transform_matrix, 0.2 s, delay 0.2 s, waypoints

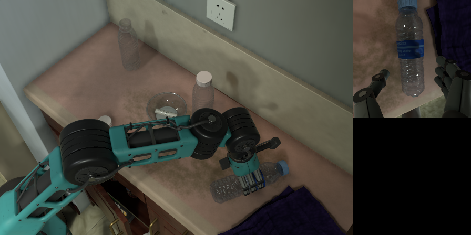R 128 -590 1095, 5 -17 -98, -96 -29 0, 76, tips 0 -46 122, 19 45 124, 0 45 123, -19 45 123. Camera -350 -408 2071, 56 -2 -83, -7 -100 -2
matrix: 0.289 -0.956 0.051 0.128 -0.941 -0.293 -0.168 -0.590 0.176 0.000 -0.984 1.095; gripper: 0.076; thumb: 0.000 -0.046 0.122; index: 0.019 0.045 0.124; middle: 0.000 0.045 0.123; ring: -0.019 0.045 0.123

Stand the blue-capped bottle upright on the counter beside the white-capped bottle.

matrix: 0.285 -0.959 0.000 0.131 -0.959 -0.285 -0.001 -0.594 0.001 0.000 -1.000 1.060; gripper: 0.072; thumb: 0.000 -0.043 0.122; index: 0.019 0.043 0.123; middle: 0.000 0.042 0.123; ring: -0.019 0.042 0.123
